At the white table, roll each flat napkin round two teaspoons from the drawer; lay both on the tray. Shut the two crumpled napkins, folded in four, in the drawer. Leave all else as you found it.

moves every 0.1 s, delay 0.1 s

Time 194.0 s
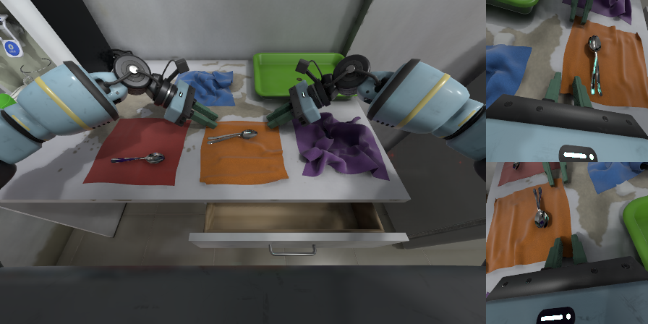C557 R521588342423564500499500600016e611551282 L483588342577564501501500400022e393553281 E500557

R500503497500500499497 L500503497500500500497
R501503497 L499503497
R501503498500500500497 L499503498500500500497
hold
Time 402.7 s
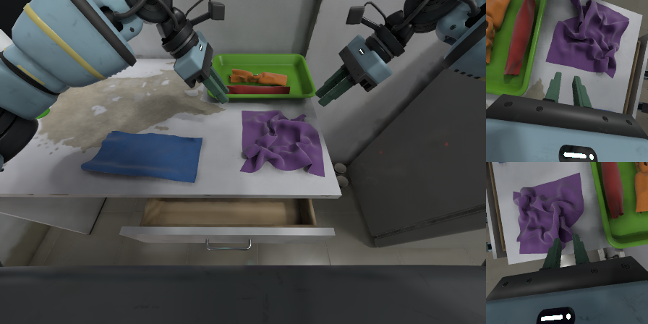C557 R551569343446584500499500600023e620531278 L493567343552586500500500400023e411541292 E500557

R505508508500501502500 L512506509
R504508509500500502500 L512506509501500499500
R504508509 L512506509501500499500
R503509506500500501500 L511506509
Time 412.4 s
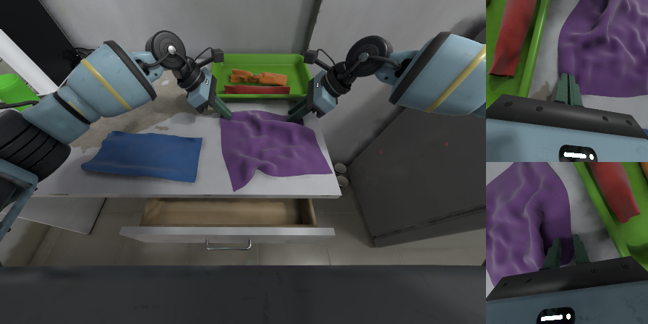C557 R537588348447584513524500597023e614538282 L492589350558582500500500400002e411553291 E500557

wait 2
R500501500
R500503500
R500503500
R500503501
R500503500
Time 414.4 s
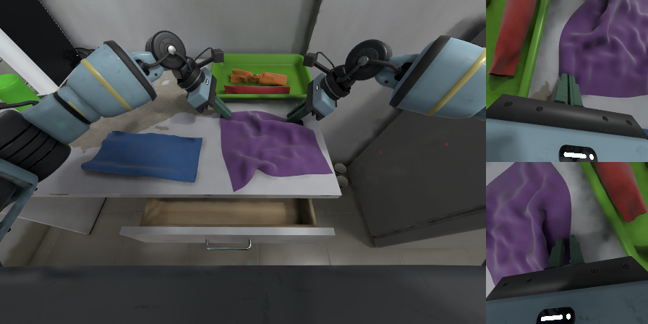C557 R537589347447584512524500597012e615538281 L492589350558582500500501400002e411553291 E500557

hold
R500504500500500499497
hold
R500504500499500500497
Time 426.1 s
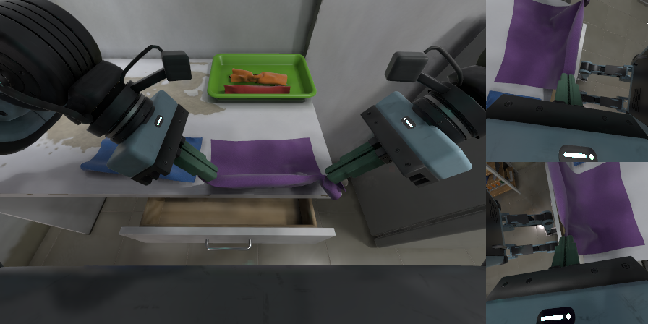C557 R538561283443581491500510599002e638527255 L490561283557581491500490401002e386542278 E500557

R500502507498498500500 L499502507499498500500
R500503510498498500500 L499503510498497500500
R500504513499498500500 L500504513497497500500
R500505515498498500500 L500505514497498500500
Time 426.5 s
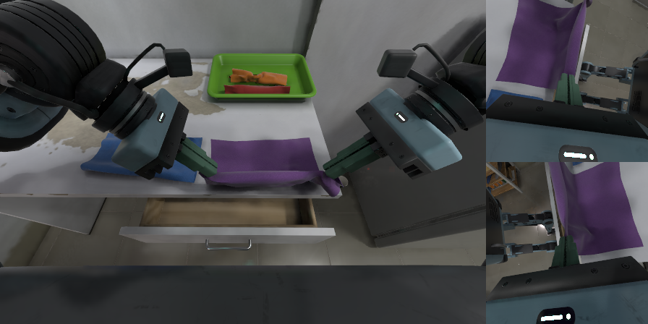C557 R538562287443581488497513599002e636528258 L490562287558581491503487401002e386543278 E500557

R500506516497498500500 L499506515498498500500
R499507517 L499507516498499500500
R500508517498500499500 L500508515497500500500
R500508517497500499500 L500508515497500500500
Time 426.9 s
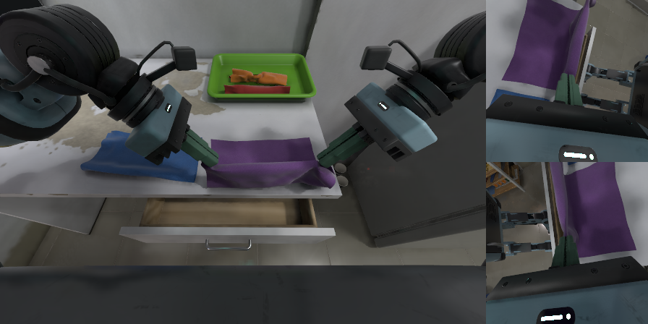C557 R538565294443581484495516599002e633530263 L489565294558581489505483402002e388546279 E500557

R500508518497500500500 L499508516498500500500
R500509518498500500500 L499508516498500500500
R500509517e494501508 L500509515
R500509517e492500509 L500510515
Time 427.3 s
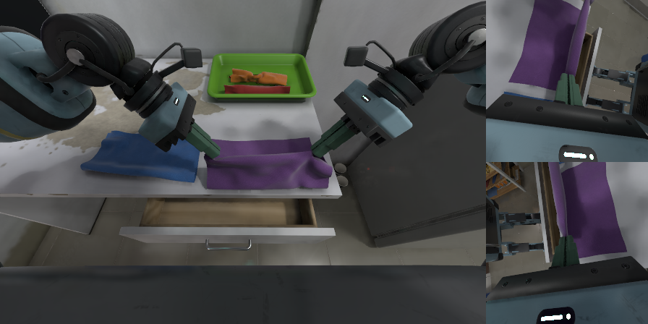C557 R538568302444580481495520598002e630531267 L489568301558580486505479402002e390548280 E500557

R500509517e493501508 L499510515
R500510517501500500500 L499510515501500500500
R500511517 L499511515502500500500
R499510517501501500500 L500510515
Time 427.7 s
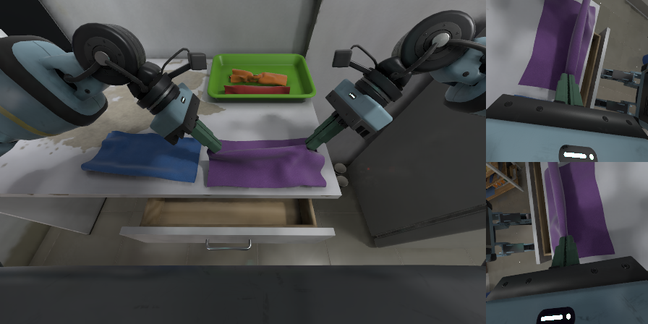C557 R538573310444580481495519598002e627533271 L489573307558580486505480402002e391550281 E500557

R500510517502501500500 L500510515
R500510517502500500500 L500510515502499501500
R500510516503500500500 L499510515503500501500
R500509516504500500500 L499509514504500500500
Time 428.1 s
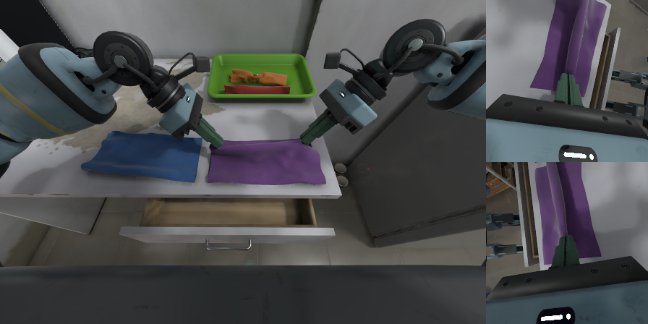C557 R538577317444581483495517598002e624535274 L489578314558581489505483402002e393552282 E500557

R500508514504500500500 L500508512504500500500
R500507511504500500500 L500507509503500500500
R500505508 L500505507503500500500
R500502505502500500500 L500503505
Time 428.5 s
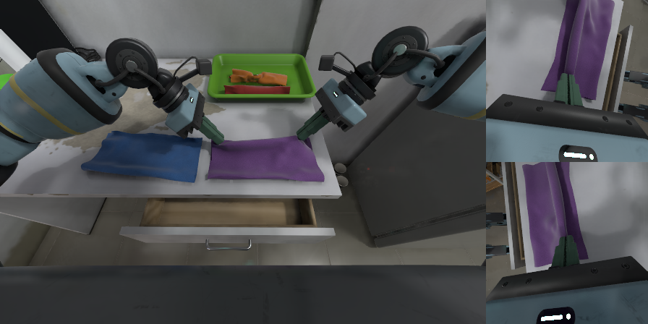C557 R538581323443582488495511599002e623536275 L489581319558581493505488401002e394553282 E500557

hold
hold
R500500500
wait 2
L500500500501500500500
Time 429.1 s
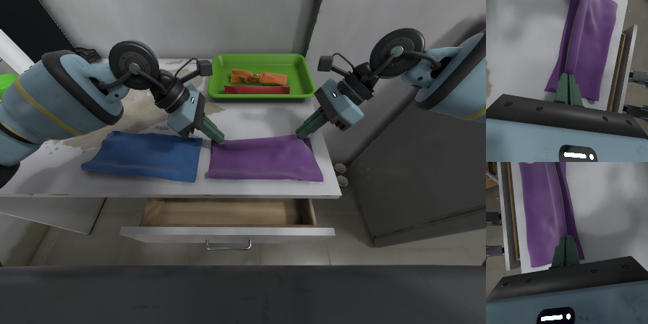C557 R538581324444582489495510599002e623537275 L489581320558581494505489401002e394553282 E500557

L500499500
R500500501501500500500 L500499501502499500500
R500499501503500501500
R500499501503500501500 L500499501503500500500
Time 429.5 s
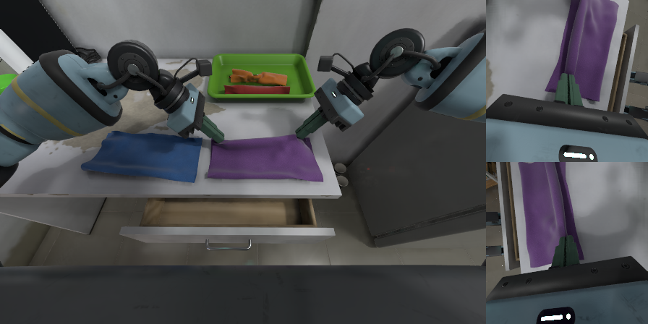C557 R538581324443582491495508600002e623537275 L489581320558581496506491401002e394553282 E500557

R501499501503500500500 L500499501503500501500
R501499501503500500500 L500499501503500501500e498495500
R500499501503500500500 L500499501503500500500
R500499501503500500500 L500499501503500500500
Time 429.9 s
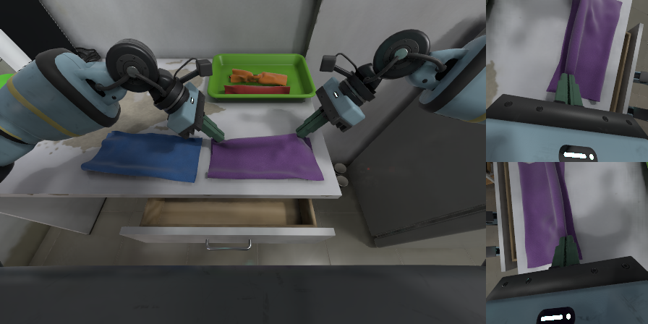C557 R538581325443582494495503600002e624536274 L489581321557582500506496400002e393552281 E500557

R500498501503500500500 L500499501503500500500
R500498501503500500500 L500499502503500500500
R500499501503500500500 L500499502503500500500
R500499501503500501500 L500499501503500500500
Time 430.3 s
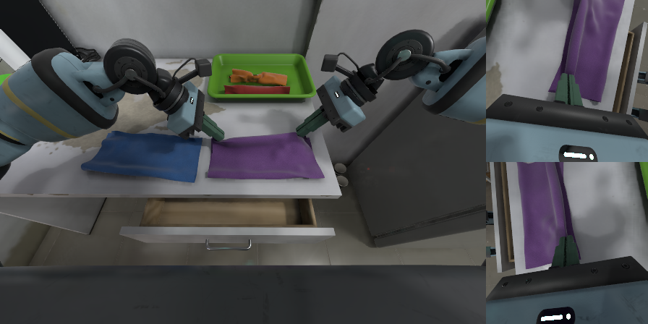C557 R538580325443582498495499600002e625536273 L489580321557582504506501400002e392552281 E500557

R501499501502500501500 L499499501503500501500
R501499501502500500500 L499499501503500501500
R500499501503500500500 L500499501503500500500
R500499501503500500500 L500499501503500500500
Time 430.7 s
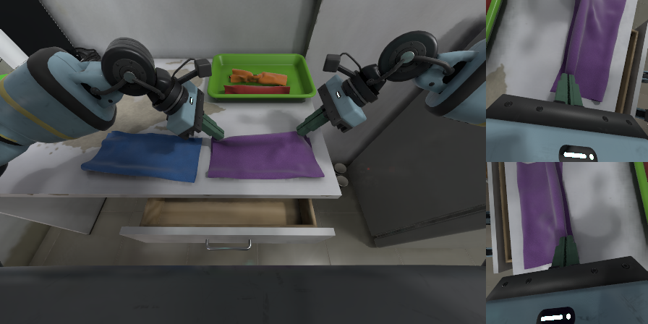C557 R538580326442582501495495600002e626536272 L489580322557582507506505400002e392551281 E500557

R500500501503500500500 L500499502503500500500
R500501501503500500500 L500500502503500500500
R500501501503500500500 L500500502503500500500
R500501502503500500500 L500501502503500500500
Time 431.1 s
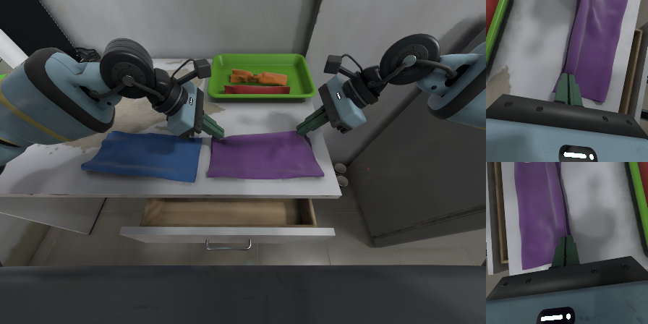C557 R538580326442581505495490599002e626536271 L489580323557582511506510401002e391551280 E500557

R501500502503500500500 L500501502503500500500
R501501501503500500500 L500501502503500500500
R500501501503500500500 L500500502503500501500
R500501502503500501500e502497498 L500500501503500501500
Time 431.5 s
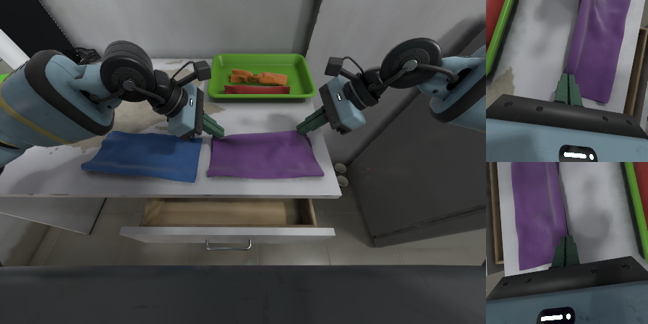C557 R538580327442581509495486599002e627537270 L489580324556581515506514401002e391551280 E500557

R500500502503500501500 L500500502503500500500
R500500501503500500500 L500500502503500500500
R500501501503500500500 L500500502503500500500
R501501502503500500500 L500501502503500500500
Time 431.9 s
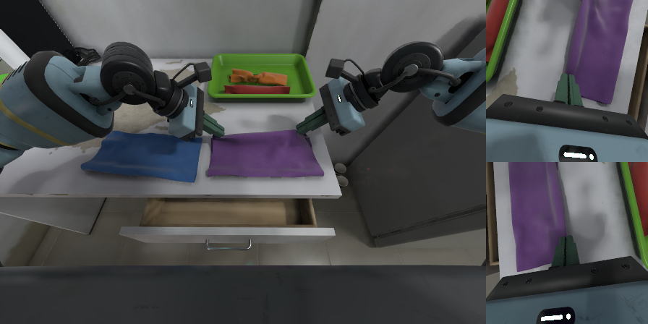C557 R538580328442580513495481598002e628536270 L489580324556581519505519402002e390551280 E500557

R500500501503500500500 L500501502503500500500
R500501501503500500500 L500500502503500500500
R500502501502500500500 L500501502503500500500
R500503500502500500500 L500503500
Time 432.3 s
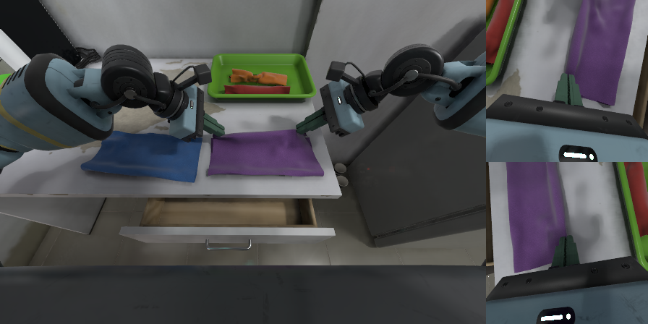C557 R538581328442580516495477597002e628536269 L489580325556580522505523403002e390552279 E500557

R500505498 L500505499501500500500
R501507497 L500506498
R500507496 L500507497
R500506496499500500500 L500507496499500500500
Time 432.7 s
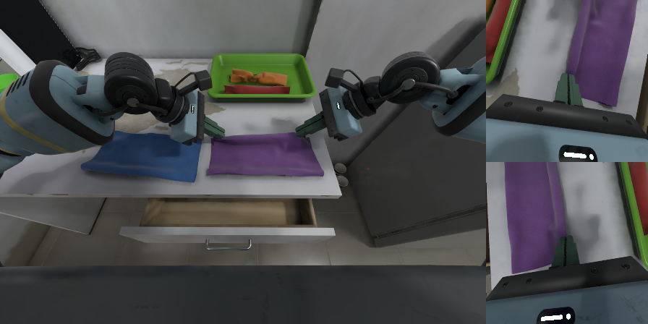C557 R538583327442579517495476597002e629537268 L489583324556579523505524403002e389553279 E500557

R500505496498500500500 L500506496498500500500
R500504496497500500500 L500505496497500500500
R500504496497500500500 L500504496497500500500
R500504496497500500500 L500503496497500500500
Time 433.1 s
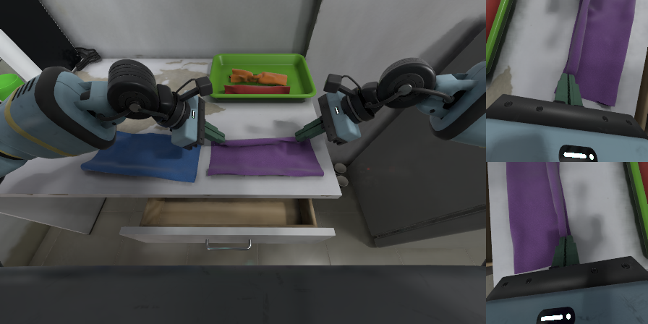C557 R538585325442580514495480598002e629538268 L489585323556580520506520402002e389554278 E500557

R500503496497500500500 L500503497
R500502498 L500503498499500500500
R500501499499500500500 L500502498499500500500
L500501499499500500500
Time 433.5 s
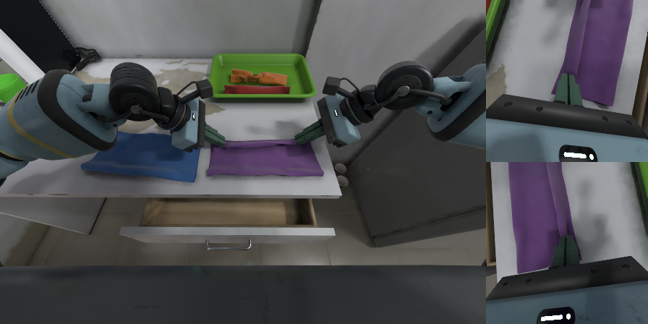C557 R538586324442580511495483598002e629538268 L489586322556581518506518402002e389555278 E500557

hold
hold
R500498498 L500497499
R500495497 L500495497
R500491495499500500500 L500491495499500500500
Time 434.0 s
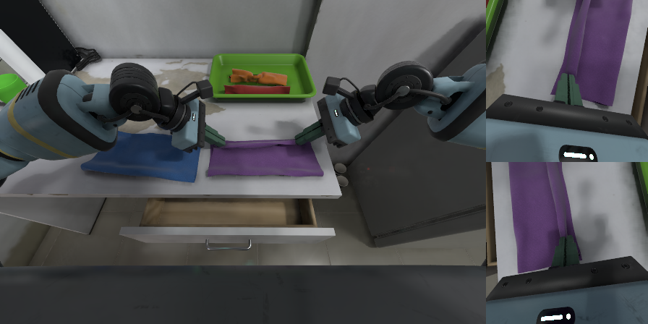C557 R538586323442580511495483598002e629538268 L489585321556581518506518402002e389554278 E500557

R500489493 L500488494498500500500
R500487492499499499500 L500486493
R500486491499499499500 L500485492499500500500
R500485491498500500500 L500485491498500500500e498489501
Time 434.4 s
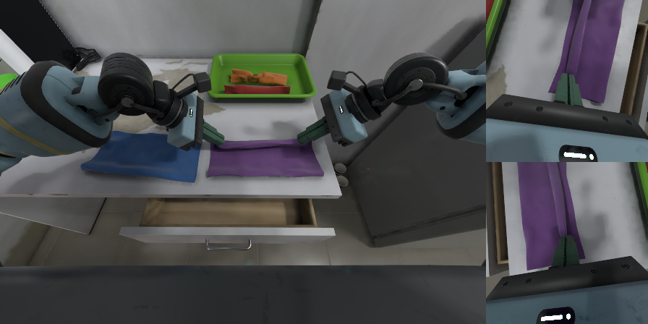C557 R538580320442581510494484599002e630536267 L489580318556581516506516401002e389552278 E500557

R500485490498500500500 L500486490498500500500
R500486489 L501487489
R500488488499500500500 L500488488499501500500
R499489487 L500488487498501500500
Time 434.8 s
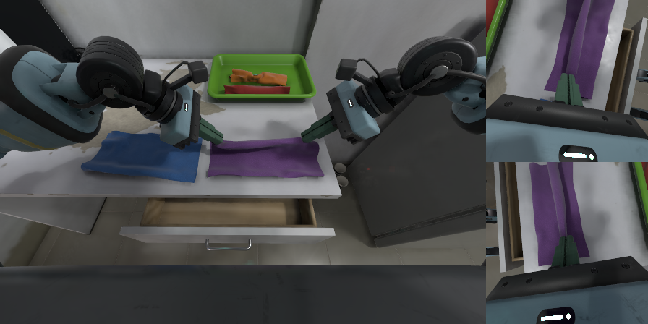C557 R538574316442581508494486599002e632533265 L489574314556581514505514401002e388548279 E500557

R500488487498500500500 L500487487
R500488487 L500488487499500500500
R500488487 L500488487
R500488487499500500500e504492494 L500488487499500500500
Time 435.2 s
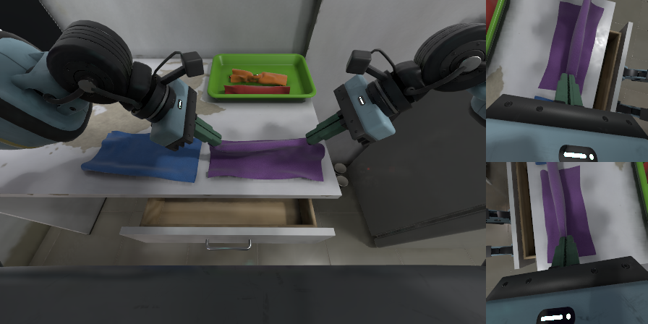C557 R538569310442581507495488599002e633532262 L489569308556582512505512401002e387546278 E500557

R500488487498500500500 L501488487498500500500
R500488487 L501488487
R500489487 L500489487499500500500
R500492488 L500492488
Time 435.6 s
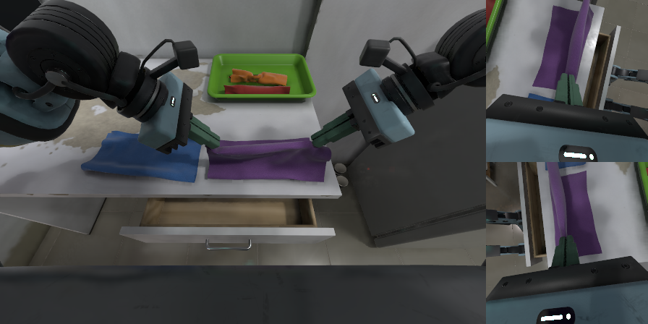C557 R538564304442581505495490599002e635529260 L489564302556582511505510401002e387543278 E500557

R500495490 L500496490501500500500
R500503494502500500500 L500503494503500500500
R500511497505499500500 L500510498505500500500
R500514501506500500500 L500514501505500500500
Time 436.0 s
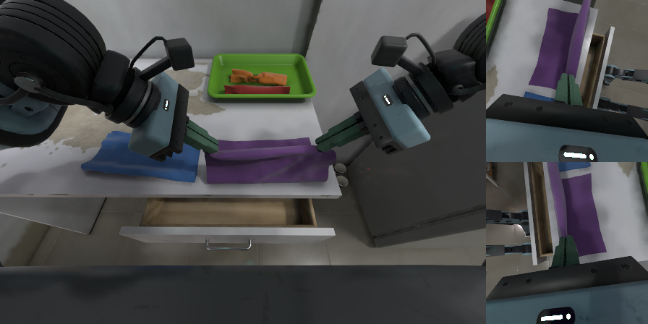C557 R538564300442581507495487599002e636529258 L489563298556581514505513401002e386543278 E500557

R500515504506500500500 L500515504505500500500
R500514508505500501500 L500515508506500500500
R500513511505500501500 L500513511506500500500
R500513512505500500500 L500512512505500501500e499503499
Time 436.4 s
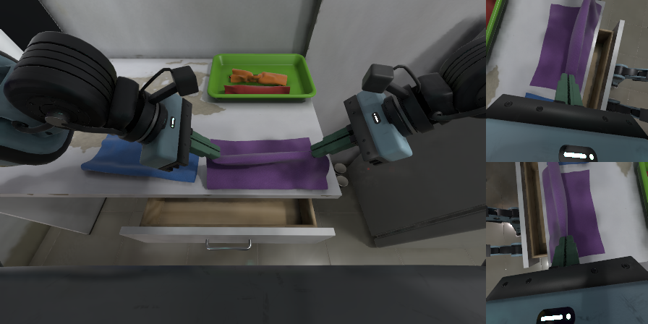C557 R538570303442580514494479598002e637532257 L489570301557580521505521402002e385547276 E500557

R500513513505500500500 L500513513505500501500
R500512513505500500500 L500513513505500500500
R500512512505500500500 L499513512505500500500
R500512512505500500500e500502501 L499511512504500500500
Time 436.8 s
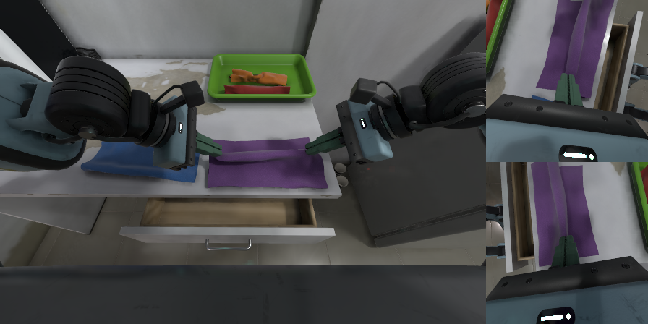C557 R538575308442579520494472596002e636535258 L489575306556579526505529404002e385550275 E500557

R500510511504500501500 L500510510504500500500
R500507508503501500500 L501508507
R500505505502501500500 L500506505502500501500
R500502502502500500500
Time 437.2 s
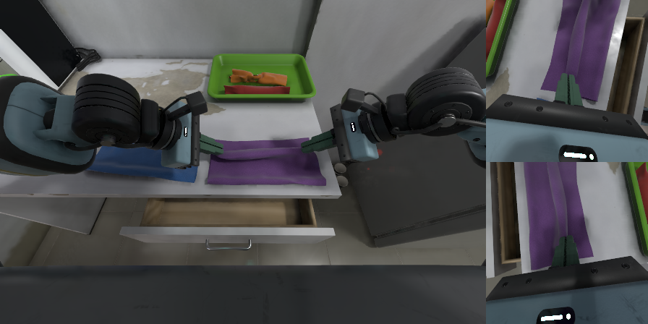C557 R538580313442577524495467594002e636536259 L489580310556577530505533406002e385552275 E500557

L500500501501500500500
R500500500
hold
hold
R500501500499500500500 L500501500499500500500
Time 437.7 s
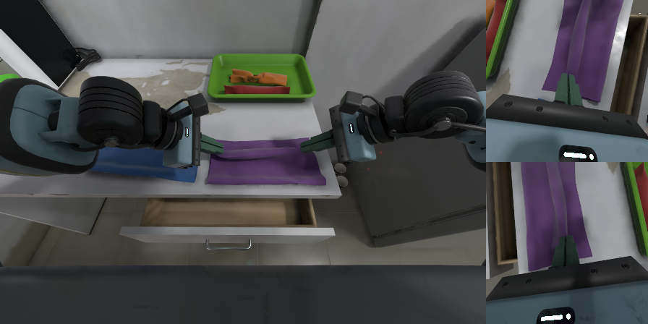C557 R538580313442577525495465594002e636536259 L489580311556577531505534406002e385552275 E500557

R500502500 L500502499
R500503500498500500500 L500504499499500500500
R500504499498500500500 L500505499498500499500
R500505498497500500500 L500505498497500499500
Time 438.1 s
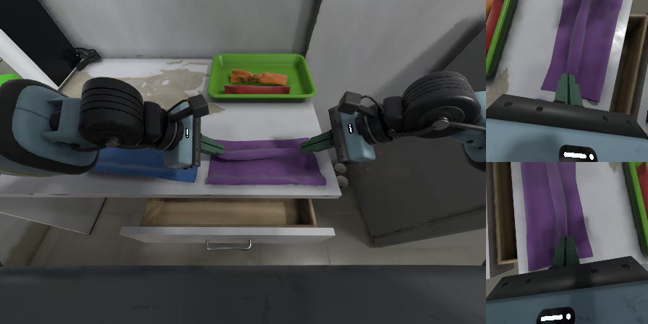C557 R538581313442578524495468594002e636536259 L489581311556578530505533406002e385553275 E500557

R500505497497500500500 L500505496497500500500
R500505496497500500500 L500505495497500500500
R500505495497500500500 L500504495497500500500
R500504494497500500500 L500504495497500500500
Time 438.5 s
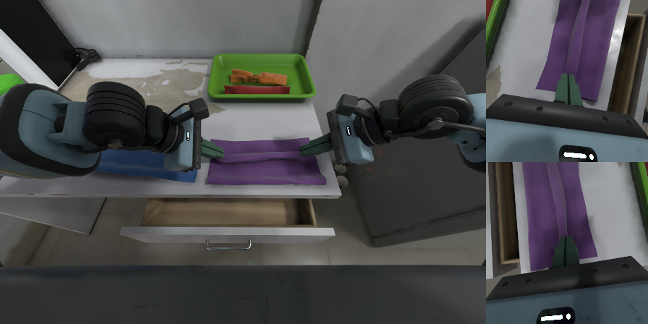C557 R538583312441579520495472596002e635537259 L489583309556578526505528404002e385554275 E500557

R501504494497500500500 L500504494497500500500
R501504494497500500500 L500503494497500500500
R500503494496500500500 L500502495497500500500
R500502494496500500500 L500502494497500500500
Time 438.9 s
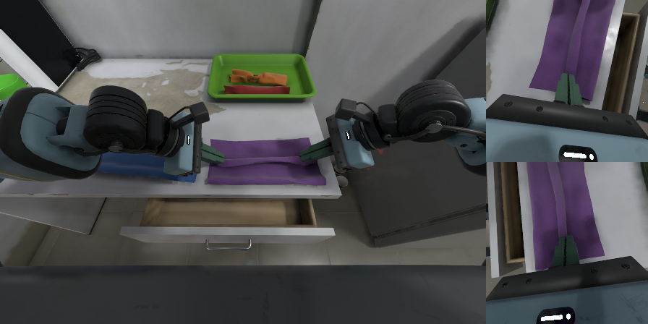C557 R538585309441579516495476597002e636538259 L489585306556580522505524403002e385554274 E500557

R499501494497500500500 L499502494497500500500
R500501495498500499500 L499502495497500500500
R500501495498500499500 L500501495497500500500
R500501496498500500500 L500501496
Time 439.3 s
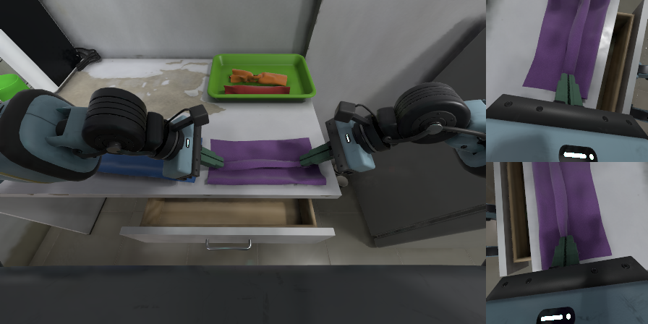C557 R538586306442580513495481598002e636538259 L489586304556580519505519402002e384554274 E500557

R500501498498500500500 L500501498499500500500
R500500499
L500500500
hold
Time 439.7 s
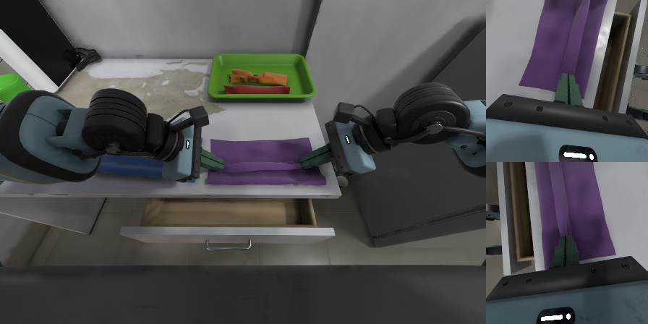C557 R538586305442581511495483598002e636538259 L489586303556581518505518402002e384555274 E500557

hold
R500500502 L500500502
R500500505501500500500 L500500504
R500500508502500500500 L500500507501500500500
R500500510503500501500 L500500509502500500500
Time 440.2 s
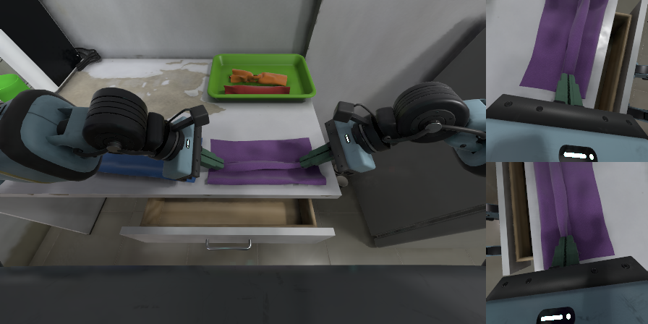C557 R538586307442581512495482598002e635538260 L489586304556581518505518402002e385555274 E500557

R501500512503500501500 L500499511503500500500
R501500513503500500500e499497503 L500499512503500500500
R500500513503500500500 L500500513503500500500e501497502
R500499513503500500500 L500500513
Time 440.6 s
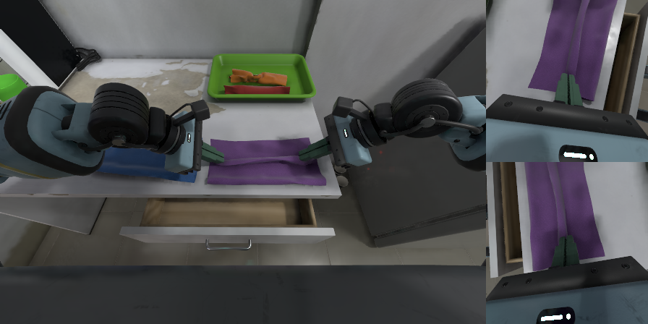C557 R538586312441580515495477597002e634537261 L489585309556580521505522403002e385554275 E500557

R500500513 L500500513501500500500
R500501513 L500501512501500500500
R500501513 L499501512
R500501513 L499502511
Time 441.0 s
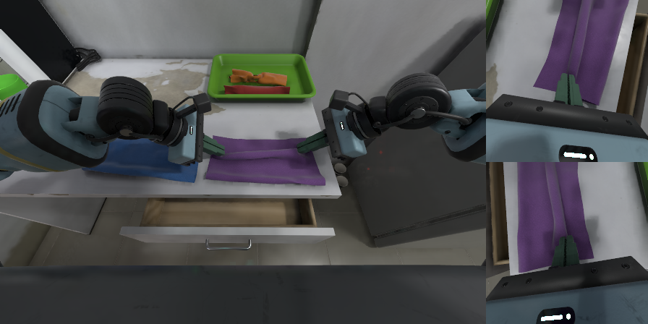C557 R538586318441579517495476597002e632538264 L489586315556579522505524403002e387554276 E500557

R500501512 L500502511
R500501510 L500501510
R500501508 L500500507
R500500505 L500500505
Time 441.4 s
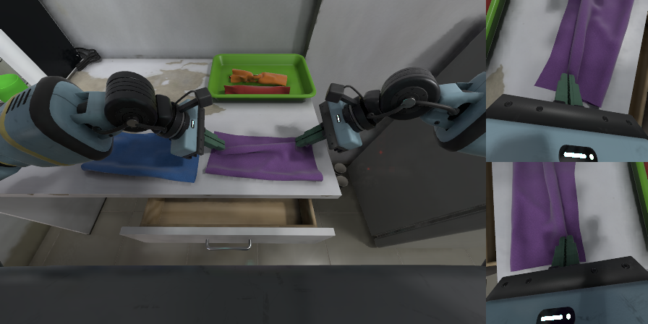C557 R538586323441579517495476597002e631538266 L489586319556579522505524403002e388554277 E500557

R501500502
R501500501 L500500501
hold
hold
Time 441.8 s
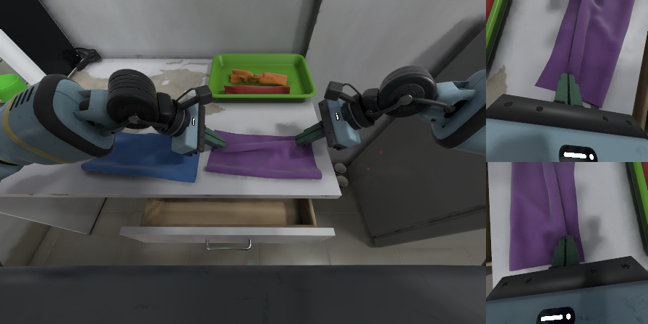C557 R538586324441579517495476597002e630538266 L489586320557579522505524403002e388554277 E500557

L500499500499500500500
R500499500499501500500
R500499500497501500500 L500498501498501500500
R500498500496501500500 L500497501496501500500
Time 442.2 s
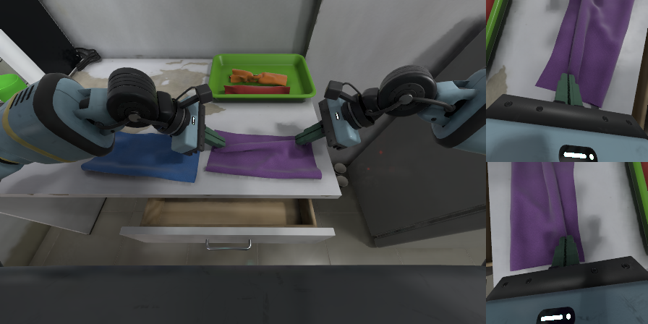C557 R538586324441580516496478597002e630538267 L489586321557580521504522403002e388554278 E500557

R500498501496501499500 L500496501496501500500
R500498501496501499500 L500496500496501500500
R500498500496501500500 L500496500496501500500
R500498500496501500500 L501496501496502500500
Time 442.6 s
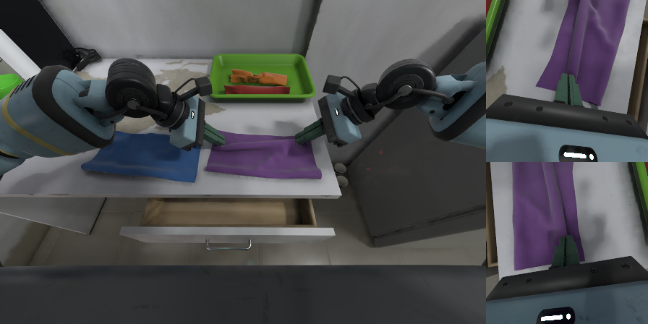C557 R538585324442581512497484599002e629538268 L489584321557581515503516401002e390553279 E500557

R500498501496502500500 L501496501496502500500
R500498500495502500500 L500496501496501500500
R500498500495501500500 L500496501495501500500
R500499501496501499500 L500496501495501500500
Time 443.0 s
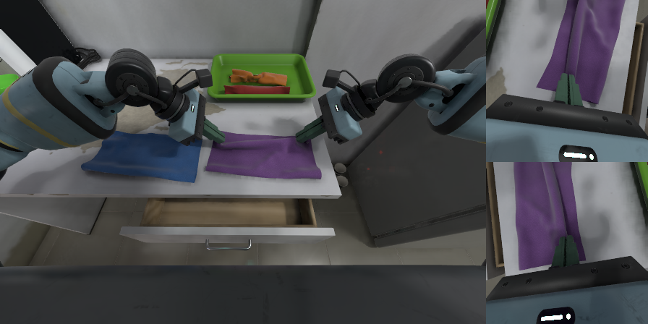C557 R538584324442581507499491600002e628537269 L489582321557582508501509400002e391552280 E500557

R500499501496501499500 L500497501496501500500
R500499500495500500500 L500498501496500500500
R500499500495500500500 L500498502496500500500
R500500500496500500500 L500499503496500500500
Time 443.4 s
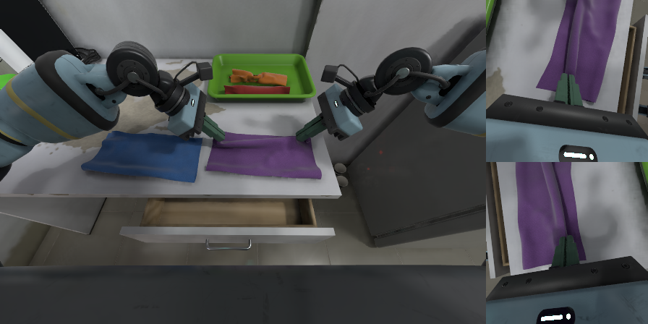C557 R538584324443582502500498600002e626537271 L489581322557582502500503400002e393552281 E500557

R500499501496500500500 L500499502495500500500
R500499501495500500500 L500499502495500500500
R500499500495500500500 L500498502496500500500
R501500500496500500500 L500499502496500500500
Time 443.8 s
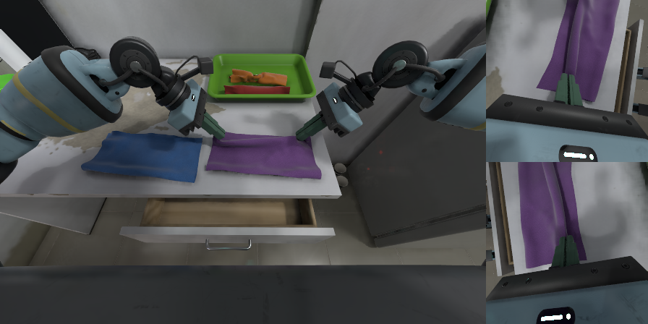C557 R538583325443582496500504600002e625537273 L489581323557582496500496400002e395552283 E500557

R501499501496500500500 L500499502495500500500
R500499501495500500500 L501499502495500500500
R499499500495500500500 L501498502496500500500
R500500500496500500500 L500498502496500500500
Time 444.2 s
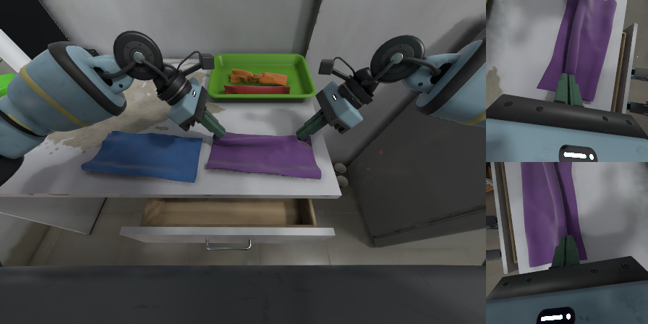C557 R539583325443582491500511599002e623537274 L490580324557581491500489401002e397551284 E500557

R500499501496500500500 L500499502496500500500
R501499501495500500500 L500499502495500500500
R500499500496500500500 L500499502496500500500
R500500500496500500500 L500499502497500500500
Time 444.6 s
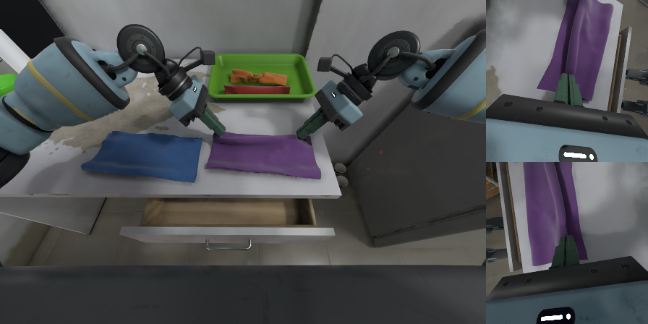C557 R539583325443581485500518598002e622538276 L490579325557581485500482402002e399551285 E500557

L500499501497500500500
R500500501498500500500 L500499501
hold
hold
